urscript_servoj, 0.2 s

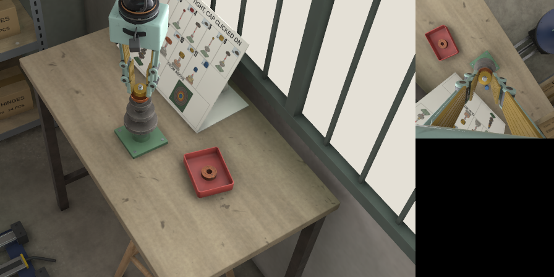R joints 18 41 90 0 49 -63, 833 -259 215, 0 0 -100, -71 70 0, 35. Torso joints 161. Camera 309 -1225 1379, 39 49 -78, 84 -54 7
servoj([0.3132, 0.7157, 1.5755, 0.0026, 0.8485, -1.1062])
rq_move(205)
set_torso([0.161])

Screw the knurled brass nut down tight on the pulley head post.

servoj([0.3129, 0.7155, 1.5760, 0.0016, 0.8477, -0.7563])
rq_move(218)
